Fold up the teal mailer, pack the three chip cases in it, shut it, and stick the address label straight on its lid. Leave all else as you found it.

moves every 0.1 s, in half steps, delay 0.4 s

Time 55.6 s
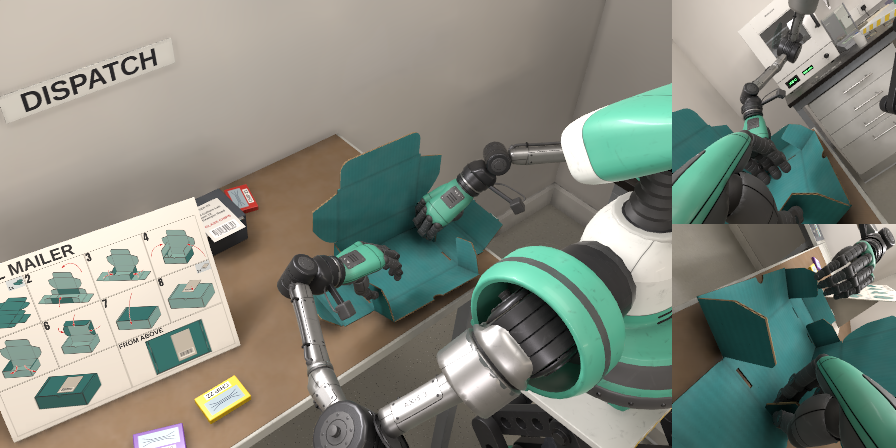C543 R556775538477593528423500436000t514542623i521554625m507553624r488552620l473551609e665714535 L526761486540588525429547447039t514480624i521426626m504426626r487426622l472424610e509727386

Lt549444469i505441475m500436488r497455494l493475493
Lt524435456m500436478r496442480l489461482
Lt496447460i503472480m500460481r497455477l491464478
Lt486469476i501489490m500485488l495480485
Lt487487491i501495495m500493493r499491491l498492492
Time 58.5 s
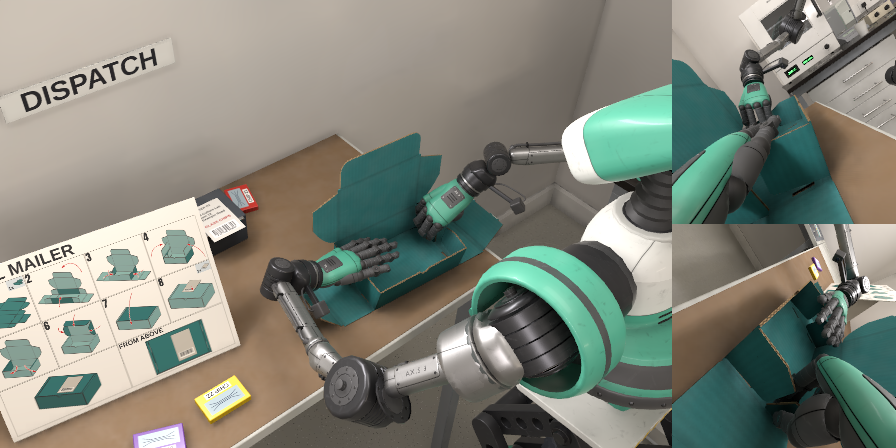C543 R556775538477593528423500436000t514542623i521554625m507553624r488552620l473551609e665714535 L517779500543588521429547447026t550394574i526359600m504346602r482355597l460377585e513732409

L502520499499500498500t506503501
Lt509505501
Lt505502500
Lt503501500
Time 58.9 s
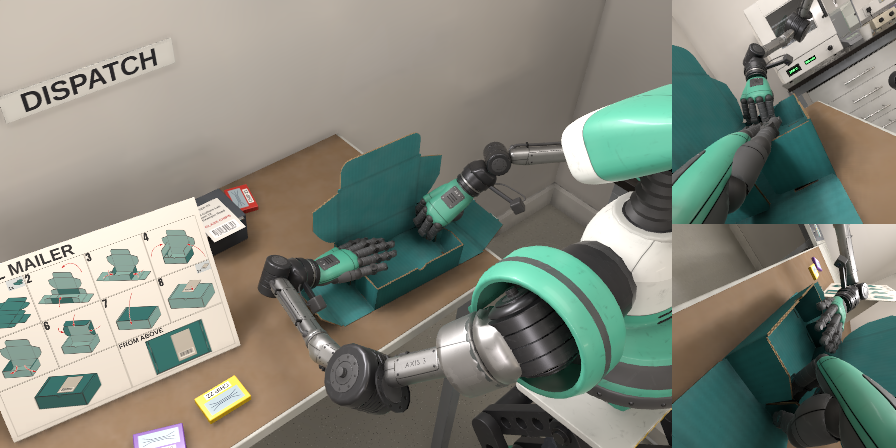C543 R556775538477593528423500436000t514542623i521554625m507553625r488552620l473551609e665714535 L516781501546587515431546444027t551395576i526359600m504346602r482355597l460377585e513731414

Lt504502500
Rt505533482i499482491m498489495r500499500l501498499 Ll500501501
R501510502t502514495i500493497m499496498l500499500 Lt507503501
R498508501t500499500i500501500m501500500r500501500l500501500 Lt504503501
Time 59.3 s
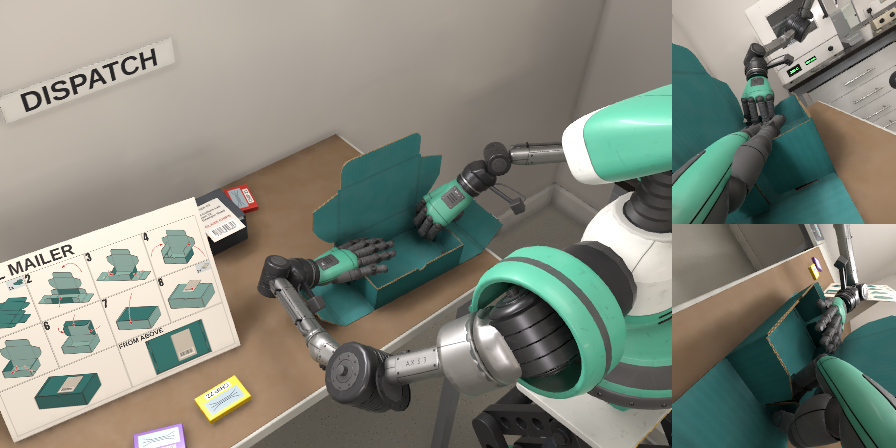C543 R556775538477593528423500436000t514542623i521554625m507553625r488552620l473551609e665714535 L516781501546587516431547444029t555397576i526359600m504346602r482355597l460377585e513731415

R498506501t500499500i500501500m501501500 Lt504503501l500500501
R497502500t500498500i500502500m501502500r500502500l500502500 Lt504503502
R497488500t500499500i500502500m500502500r500503500l500502500 Lt506504502
R497472500497500500500t500495500i500505500m500505500r500506500l500505500 Ll500502502
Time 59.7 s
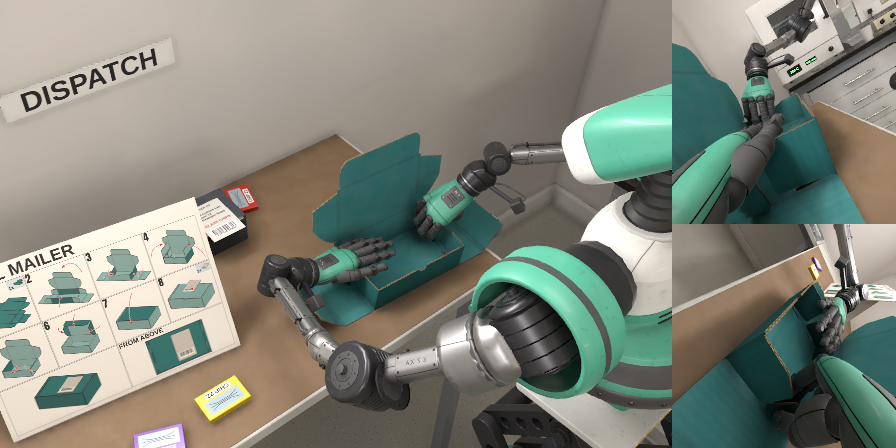C543 R556775538478594527423500436000t514541624i521554625m506553625r488553621l473551610e665714535 L516781501547587515432546444028t556396574i526359600m504346602r482355597l460378585e513731415

R500446497488504491500t501488500i500511500m499511500r500510500l500513500 Lt503502502l500503503
R504428499477510485500t501486500i500512500r500514501l499514500 Lt504503503
R522420509467508489500m498510500l500511500 Lt503502503l500499499
R544428522460506500500i500505500m498506500l500508500 Lt503502503l500499498
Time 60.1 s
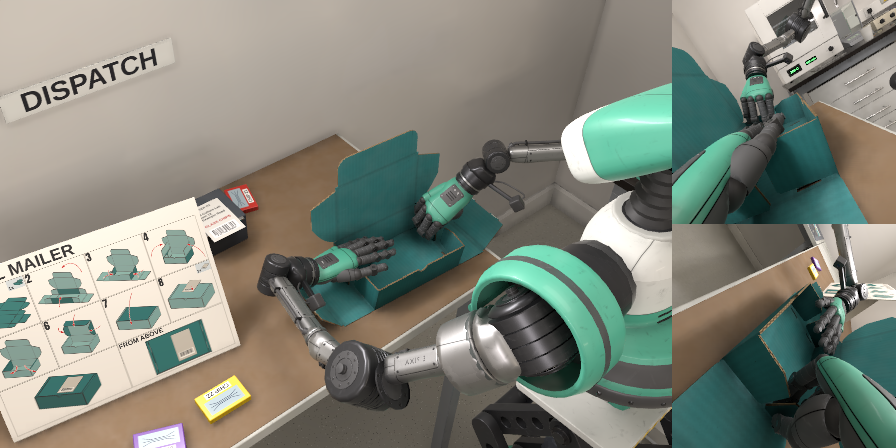C543 R556773538479594527423500437003t514538624i521557625m507556625r488555621l473553609e664713535 L516781502547587515431546444029t557397574i526359600m504346602r482355597l460377586e513731415

R568450535457504512500l500506500 Lt503502502l500499498
R583474546456502525500 Lt502502502l500499498
R588500552459500535500 Lt502502502
R586518553464502539500m499500500
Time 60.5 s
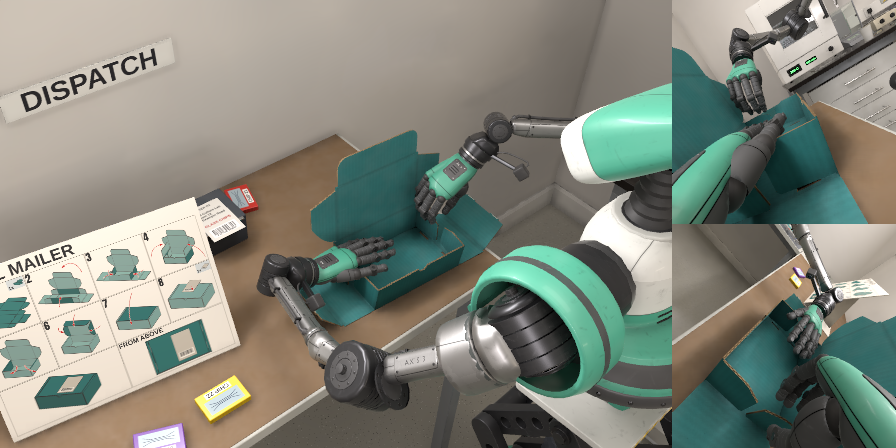C543 R559759538486598510419494441028t514525624i521569625m506568625r488569621l473568610e665709537 L516781502547587515431546444029t558397574i526359600m504346602r482355597l460378587e513731415

R582536554468502541500e535516474 Ll499499499
R575544552471504538500e513532478 Lt502502502
R550534535482504526500 Lt502502501
R519518513
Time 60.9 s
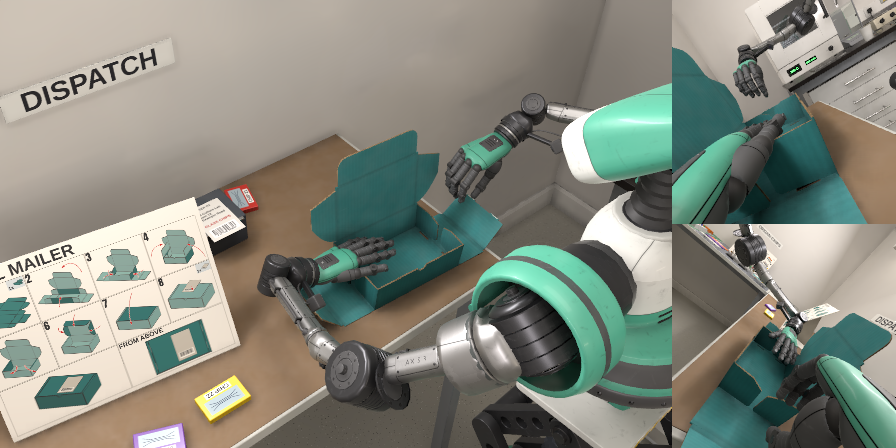C543 R576754546468593481423462448031t515524624i521570625m505570625r488570621l473573610e679707533 L516781502546587515431546444029t556397575i526359600m504346602r482355597l460377585e513731415

Ll500500501
Lt503502501
R500502500 Lt505502502l501502502
Ll501501501
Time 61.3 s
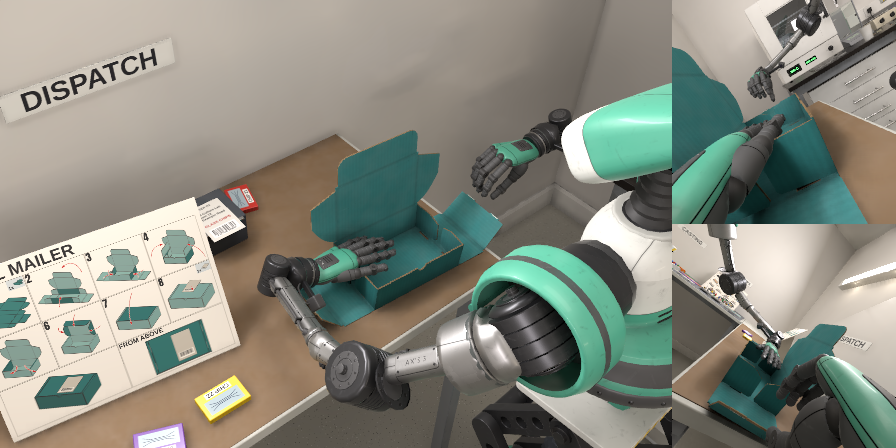C543 R588760554448579467433439458031t515524624i521570625m504570625r488570621l473573610e683712529 L516781502546587515431546444029t555396575i526359600m504346602r482355597l459376583e513731415

hold
R500504500 Ll500501501
hold
hold
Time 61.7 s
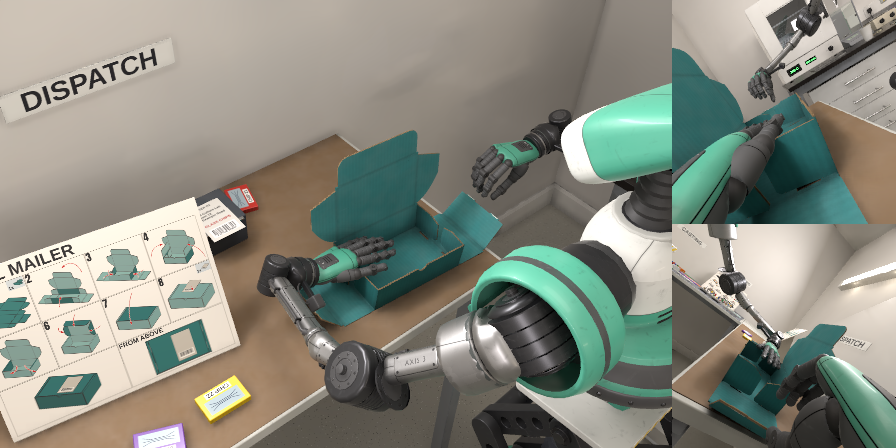C543 R588760554448579467433438458031t515524624i521570625m504570625r488570621l473573610e683712528 L516781502546587515431546444029t556396574i526359600m504346602r482355597l460377585e513731415

Lt502502501
hold
Rt500499501i500501501
Rt500493502i501509503m500505502r500496498l500499500 Lt502502502
Rt500480502i501520502m501516502r501482488l502488496 Lt504502502
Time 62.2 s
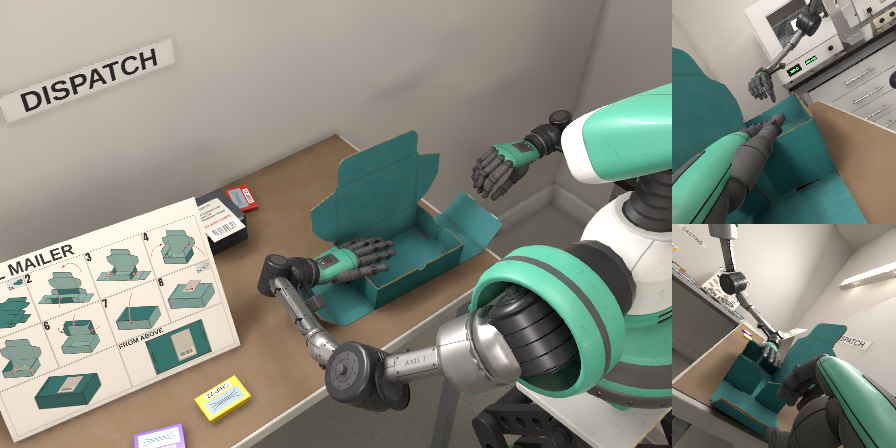C543 R588761554448579467433439458031t515524624i521570625m504570625r488570621l473573610e683712528 L516781502546587516431546444029t556396574i526359600m504346602r482355597l460378585e513731415

Rt501471500i502530499m502528502r502470467l505473483 Lt505503502
Rt501471497m502530499r502474455l507467461 Lt502502502
Ri502517497m502522498r502488461l504479459 Lt503502502
Rr500500479l501493468
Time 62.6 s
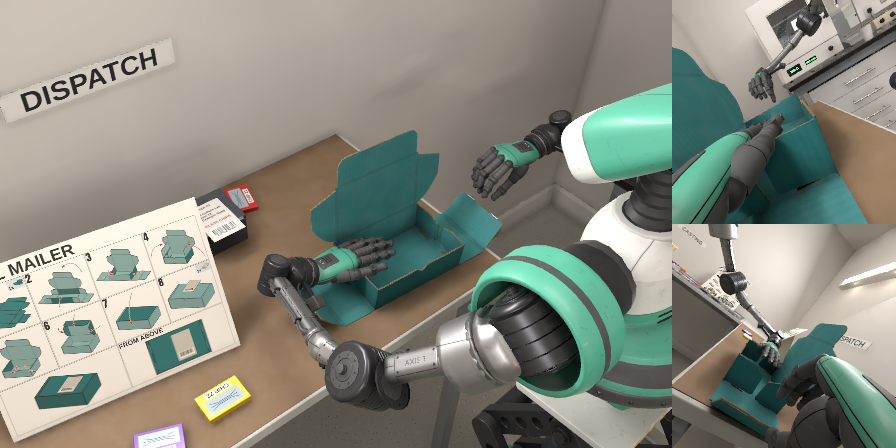C543 R588761554448579467433439458035t514522625i521573626m504571625r488569621l473573610e683712528 L516781502546587515431546444028t555396574i526359600m504346602r482355597l460378585e513731415

Rr500501493
Rr500501495l500501494
Rt500508501i500497500m500497500r500500496
R497504500498498501500t500510501i500495500m500495500
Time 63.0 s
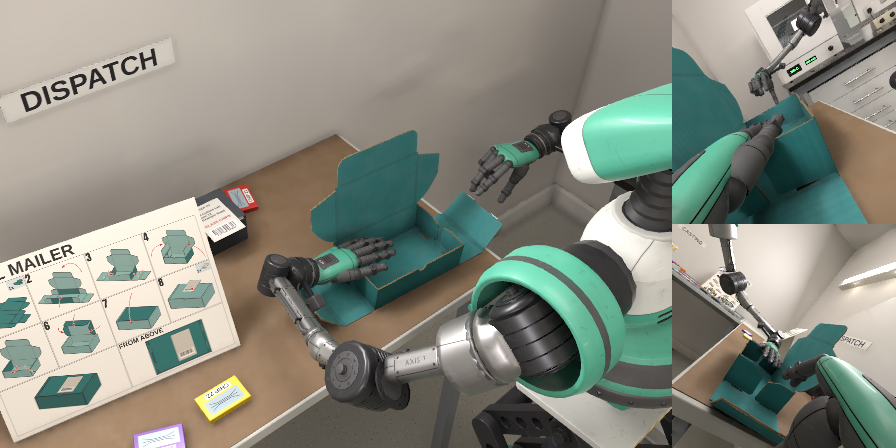C543 R588761554448579467433439458096t515491624i523602625m506603626r490539577l479538575e683712528 L516781502546587515431546444028t555396574i526359600m504346602r482355597l460378585e513731415

R496506498i500496500m500495500e494514495
R496508498498500501500t500506500i500500499m500495500e495518494
R496508498498500504500t500506500i500503498m500495500e497516492
R496508498t500507500i500504498m500495500e496512495
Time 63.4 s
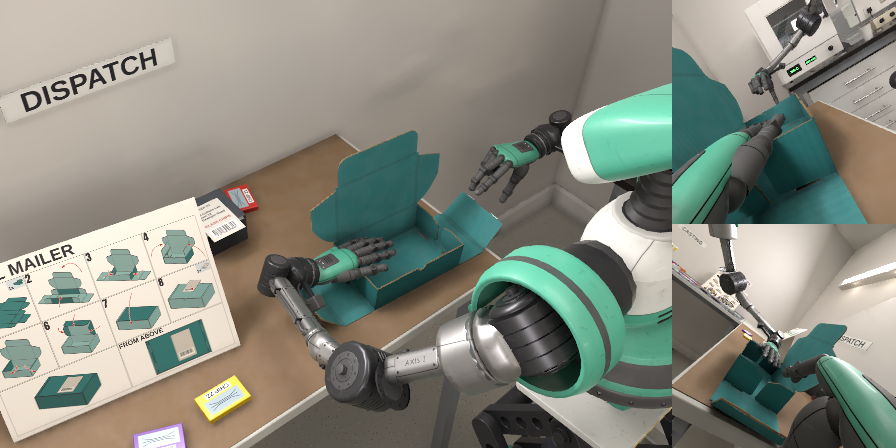C543 R588761554448579467433439458096t515489623i524603625m506606625r490540567l478539560e683712528 L516781502546587516431546444029t556396575i526359600m504346602r482355597l460378585e513731415

R496506498t500507500i500509497m500495500
R496508498498500501500t500507500m500495500
R496508498t500506500m500495500
R496508498497500502500t500506500m500495500
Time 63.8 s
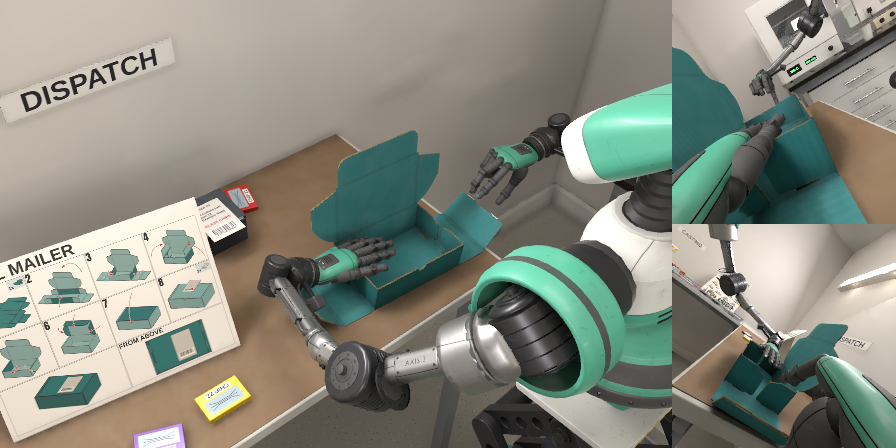C543 R588762553447578466434437458084t515499624i523595627m506600625r490540566l478539560e682716527 L516781502546587516431547444029t556396575i526359600m504346602r482355597l460378585e513731415

R496508498t500505500m500495500 Lt503502501
R494508499500500503500t500505500m500495500e492516493
R496508498500500503500i501504499m500495500e495520489 Lt503502501l499500500
R496508498t500503500m500495500 Lt503502501
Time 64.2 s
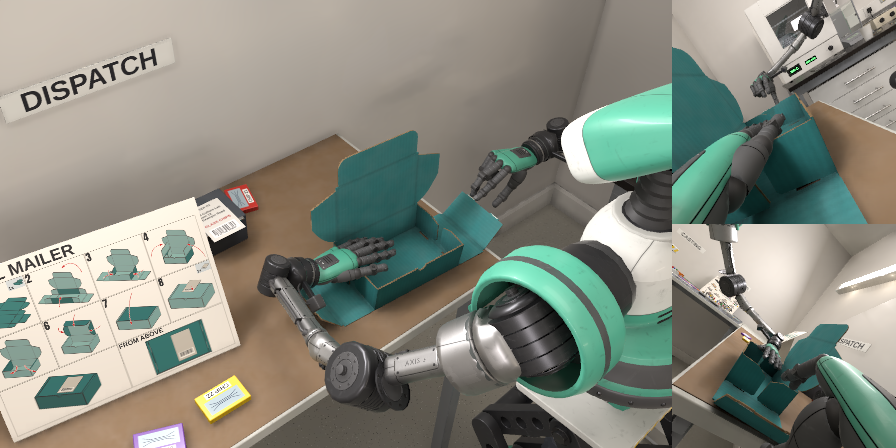C543 R588764553446576465436436459073t515508624i523599626m506593625r490540566l478539560e681717527 L516781502546587516431546444029t556396575i526359600m504346602r482355597l460378585e513731415

R496506498498500501500t500503500m500495500
R497506500498500504500m500495500
R497508500t500502500m500495500 Ll501500501
R496508498498500501500t500502500m500495500
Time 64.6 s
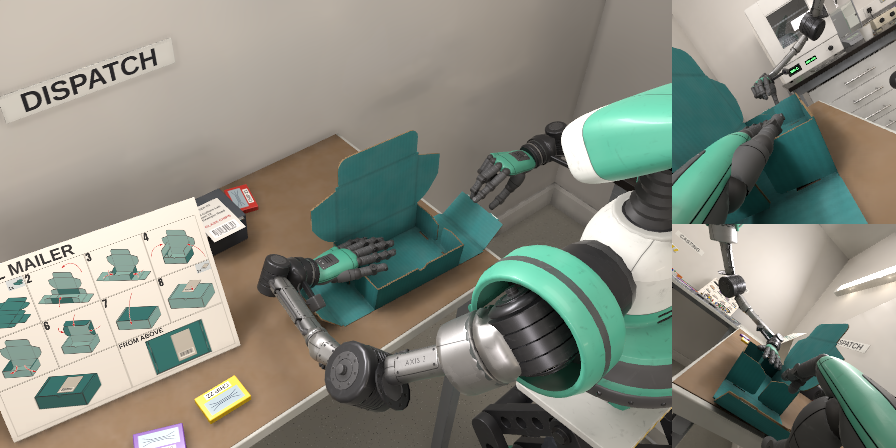C543 R587765552444575464437434459066t515513624i523600626m506588625r490540566l478539560e680720526 L516781502546587516431546444028t555396574i526359600m504346602r482355597l460378585e513731415

R495508496498500501500m500495500
R496508498t500502500m500495500 Ll500500501
R496508498498500501500m500495500 Lt503502502
R493510498t500502500m500495500
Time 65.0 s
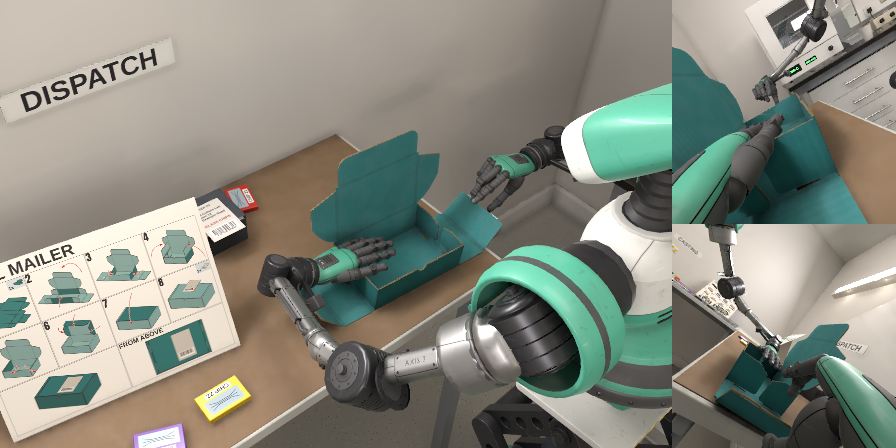C543 R586767552443573464438432460061t515516624i524603625m506581625r490540566l478539560e679722525 L516781502546587516431546444028t555396574i526359600m504346602r482355597l459377585e513731415

R491512494m500495500
R488512494t500502500m500495500
R488512494m500495500 Lt503502501
R488512494t500502500m500495500 Ll499499498
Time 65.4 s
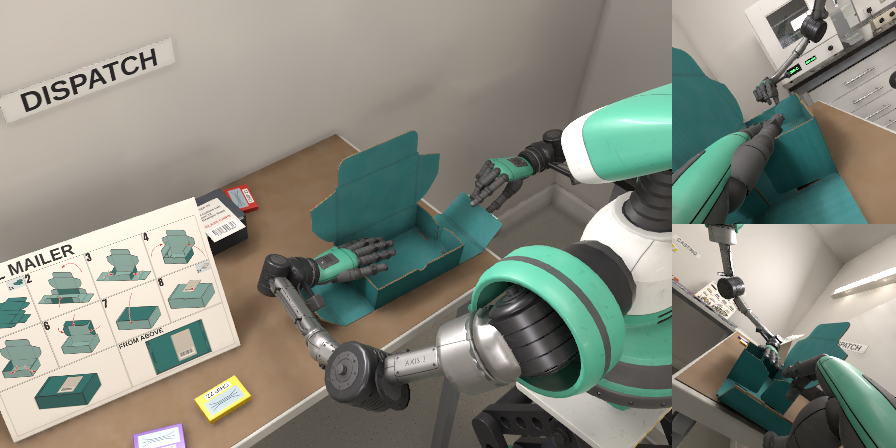C543 R586769551442572463439431461056t515518624i524603625m506575625r490540566l478539560e678723525 L516781502546587516431546444029t555396574i526358600m504346602r482355597l460378586e513731415

R490512493m500495500
Rt500502500m500495500 Ll499498498
R497502500m500495500
Rt500502500m500495500 Ll500498497
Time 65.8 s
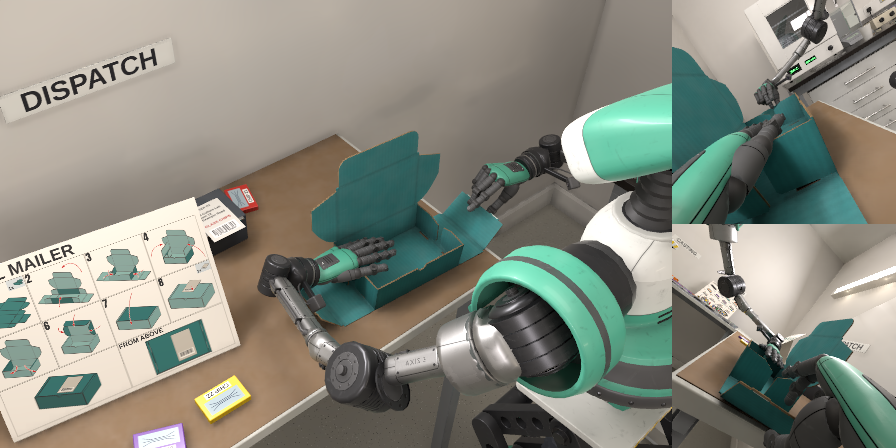C543 R584771550442572462439431461052t515520624i524603625m506570625r490540566l478539560e676725524 L516781502546587516431546444029t556396574i526358600m504346602r482355597l460378586e513731414

Rm500495500 Lt503502502l500498497
Rt499502500m500495500 Ll500498497
Rm500495500 Ll500500499
Rt500502500m500495500 Lt504503502l500502501
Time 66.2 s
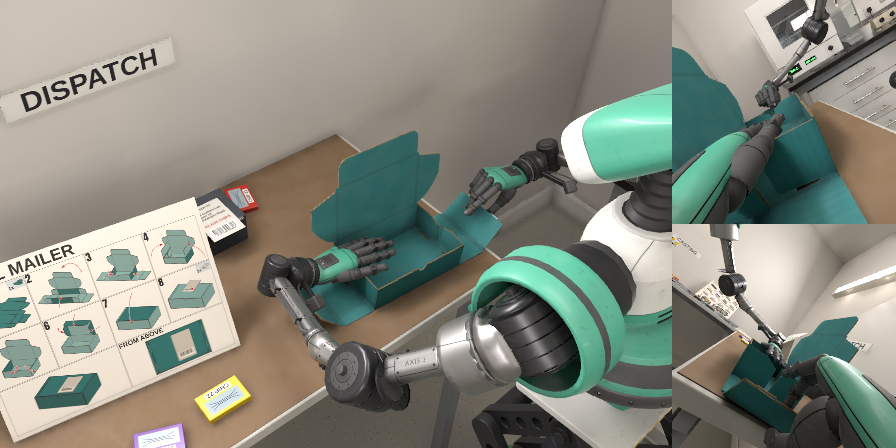C543 R583773549442572462439431461047t515522624i524603625m506563625r490540566l478539560e675726524 L516781502546587516431546444028t555396574i526358599m504346602r482355597l460377585e513731414

Rt500502500m500495500 Lt504503502l500502501
Rt500502500m500495500 Lt503503502
Rt500502500 Ll500501501
Rt500503500 Ll500501502
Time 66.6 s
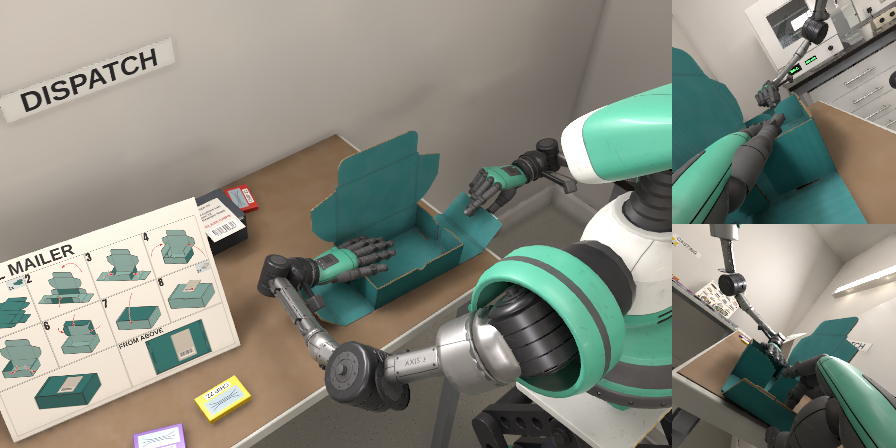C543 R583773549442572463439431461042t515523624i524603625m506557625r490540566l478539560e675726524 L516781502546587516431546444029t556396574i526358599m504346602r482355597l460375582e513731415

Lt503502501
Rt500503500 Ll500501502
Rt500503500 Ll501502503
Rt500503500 Ll500501502
